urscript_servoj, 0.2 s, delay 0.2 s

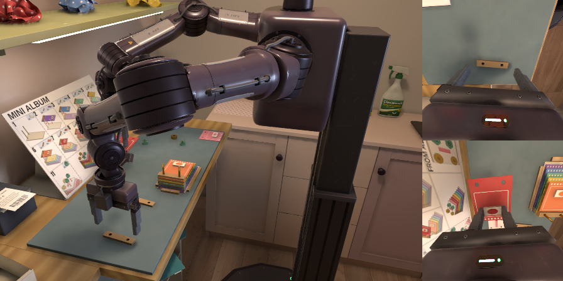R joints 101 -8 -123 56 -66 27 63, 566 31 128, 0 -1 -100, -100 -7 0, 39. L joints 100 62 -124 106 -64 -2 -143, 428 316 61, 0 0 -100, -99 11 0, 100. Torso joints 795. Base. Camera 68 868 615, 20 -87 -46, -97 -23 2
servoj([1.7570, -0.1358, -2.1477, 0.9842, -1.1542, 0.4741, 1.0943]) # right
rq_move(165) # right
servoj([1.7456, 1.0750, -2.1687, 1.8578, -1.1181, -0.0431, -2.5029]) # left
rq_move(23) # left
set_torso([0.795])
set_base([0.000, 0.000, 0.0000])

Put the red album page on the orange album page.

servoj([1.7983, -0.1445, -2.2067, 1.0213, -1.0925, 0.5219, 0.2948]) # right
rq_move(191) # right
servoj([1.7494, 1.0763, -2.1673, 1.8607, -1.1229, -0.0418, -2.5014]) # left
set_torso([0.793])
set_base([0.000, 0.000, -0.0002])
